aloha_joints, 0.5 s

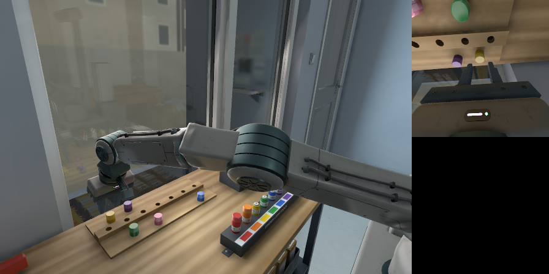R joints 48 69 -44 46 37 56 13, 371 -709 65, 0 -37 -93, 100 0 0, 36. Torso joints 465. Base. Camera 610 -119 485, -70 -63 -33, -67 74 2
[0.846, 1.208, -0.774, 0.796, 0.652, 0.969, 0.219, 0.32, 0.465, 0.000, 0.000, 0.000]

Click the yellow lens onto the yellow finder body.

[0.846, 1.222, -0.765, 0.809, 0.656, 0.941, 0.214, 0.32, 0.465, 0.000, 0.000, 0.000]
